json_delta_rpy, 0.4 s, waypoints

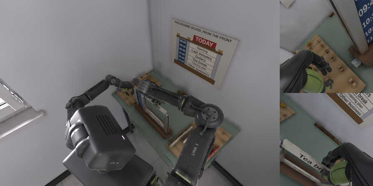R 446 66 239, -12 4 -99, 95 -28 -12, 1, tips 15 39 124, 23 55 125, 6 55 125, -10 43 56, -22 42 51. L 542 380 67, 0 0 -100, -86 50 0, 16, tips 15 -31 124, 23 -62 126, 6 -62 126, -10 -40 66, -21 -39 59. Base. Camera -9 -232 939, 50 46 -73, 57 -81 -12

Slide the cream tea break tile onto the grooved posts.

{"right": {"position": {"x": -6.2, "y": 0.8, "z": -8.0}, "rotation": {"roll": -3.1, "pitch": -9.7, "yaw": 0.3}, "grip": 0.00, "thumb": {"thumb_x": 1.3, "thumb_y": 12.8, "thumb_z": -4.5}, "index": {"index_x": -1.2, "index_y": -6.1, "index_z": -2.3}, "middle": {"middle_x": -0.4, "middle_y": -6.8, "middle_z": -3.7}, "ring": {"ring_x": -0.1, "ring_y": 0.3, "ring_z": -0.2}, "little": {"little_x": 0.5, "little_y": -0.4, "little_z": 0.3}}, "left": {"position": {"x": 0.1, "y": 0.0, "z": 0.0}, "grip": 0.18, "thumb": {"thumb_x": -0.1, "thumb_y": 0.2, "thumb_z": 0.0}, "index": {"index_x": 0.0, "index_y": 0.1, "index_z": 0.0}, "middle": {"middle_x": 0.0, "middle_y": -0.6, "middle_z": 0.1}, "ring": {"ring_x": 0.0, "ring_y": 0.0, "ring_z": 0.1}, "little": {"little_x": 0.4, "little_y": -0.1, "little_z": -0.7}}, "base": {"forward": 0.0, "left": -0.1, "turn_left": 0.0}}
